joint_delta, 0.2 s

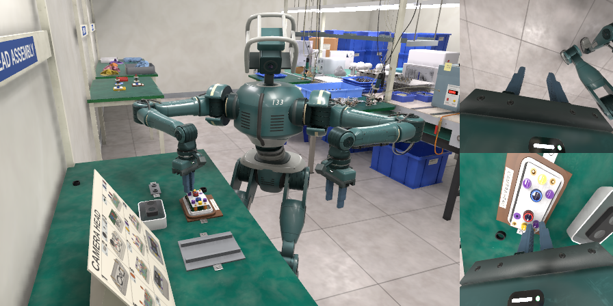R joints 91 48 -94 113 -91 87 -10, 419 -182 871, 0 0 -100, 96 -26 0, 13. L joints 90 73 -88 120 -89 93 0, 378 319 897, -1 1 -100, -73 -69 0, 45. Torso joints 318. Base. Camera 1410 350 1434, -87 -33 -36, -35 94 0

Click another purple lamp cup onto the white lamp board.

R499502501501500498500487 B500500500
